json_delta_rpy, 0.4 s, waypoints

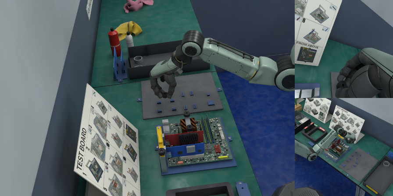R 707 -25 151, -1 0 -100, 94 -35 -1, 14, tips 20 38 149, 31 71 150, 8 72 150, -13 51 67. Base. Camera 490 1070 991, 20 -77 -61, -98 -16 -12

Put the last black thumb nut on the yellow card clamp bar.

{"arm": {"position": {"x": 7.7, "y": 92.1, "z": 9.6}, "rotation": {"roll": 0.6, "pitch": 0.2, "yaw": 23.0}, "grip": 0.01, "thumb": {"thumb_x": 1.0, "thumb_y": 14.8, "thumb_z": -4.2}, "index": {"index_x": -1.4, "index_y": -6.7, "index_z": -2.3}, "middle": {"middle_x": -0.3, "middle_y": -7.3, "middle_z": -3.1}, "ring": {"ring_x": 0.0, "ring_y": -0.2, "ring_z": 0.3}}, "base": {"forward": -0.1, "left": 0.0, "turn_left": 0.0}}
